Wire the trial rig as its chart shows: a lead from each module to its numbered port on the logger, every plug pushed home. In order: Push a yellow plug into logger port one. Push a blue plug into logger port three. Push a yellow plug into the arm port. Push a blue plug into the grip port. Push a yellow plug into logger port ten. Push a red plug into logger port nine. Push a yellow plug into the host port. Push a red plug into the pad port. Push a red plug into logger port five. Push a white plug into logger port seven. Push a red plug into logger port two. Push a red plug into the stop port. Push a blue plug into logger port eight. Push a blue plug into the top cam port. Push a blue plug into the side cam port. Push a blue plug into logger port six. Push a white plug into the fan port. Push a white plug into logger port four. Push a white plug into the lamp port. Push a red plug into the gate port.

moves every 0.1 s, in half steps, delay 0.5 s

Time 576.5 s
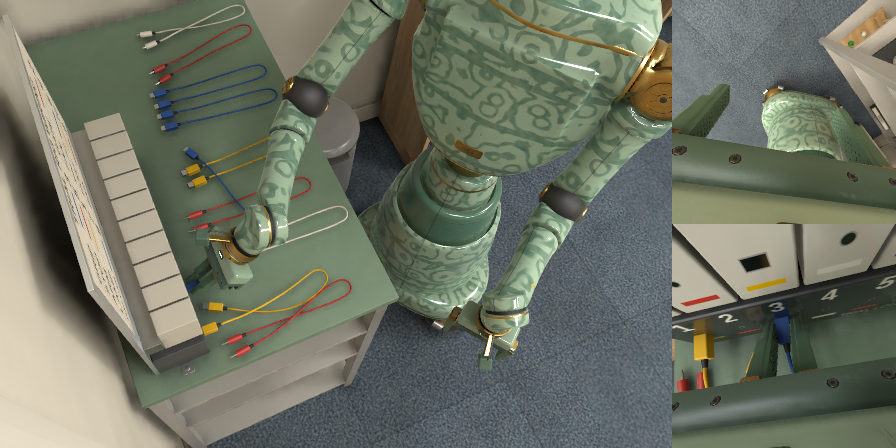C563 R451789356436571471460501592015e504749442 L595815338500600500414499551110e636769398

R510478503
R515470505499502502500
R514474502497504503500
R514486499499508502500
R515494495500512500500
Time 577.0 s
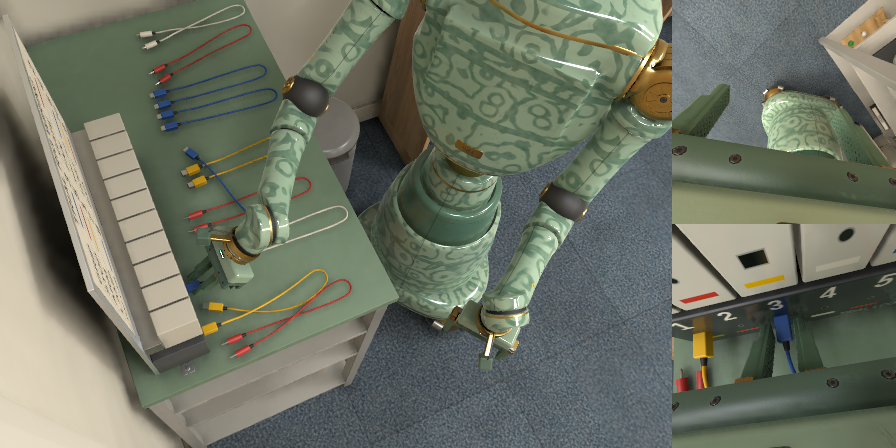C563 R452789356436571471460501592022e504750443 L595815338500600500414499551110e636769398

R523498488500518500500
R531498485500524500500
R538500480500530500500
R541500480500534500500
R542500478500534500500
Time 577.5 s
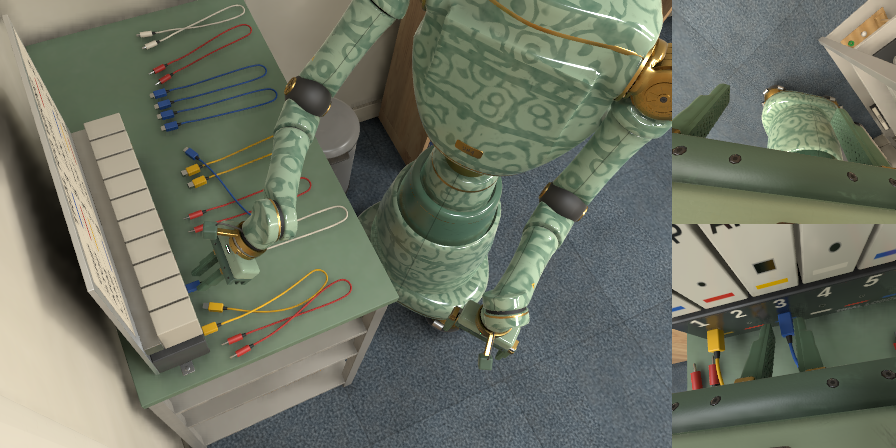C563 R455784357434570473463502593022e507751441 L595815338500600500414499551110e636769398

R544500479500534500500
R541498480499530502500
R537498481499526502500
R526498488500520500500
R514498496
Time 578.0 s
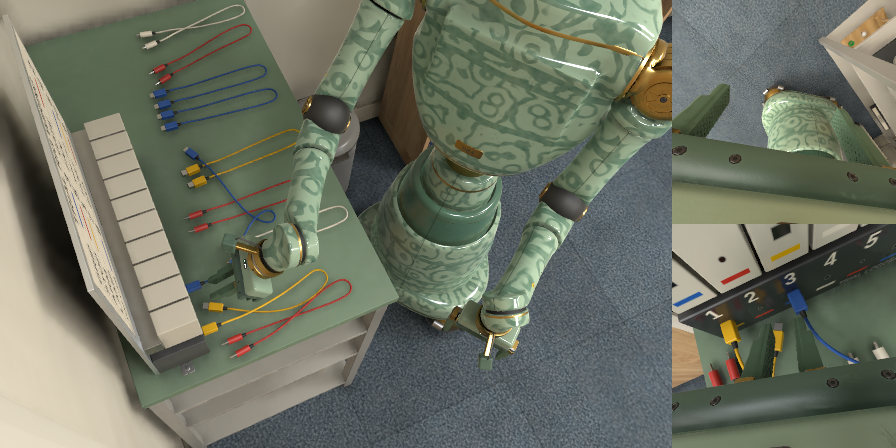C563 R464784352430571490488502599022e519747426 L595815338500600500414499551110e636769398

hold
hold
hold
R485516503500498500500
R472532505500496500500
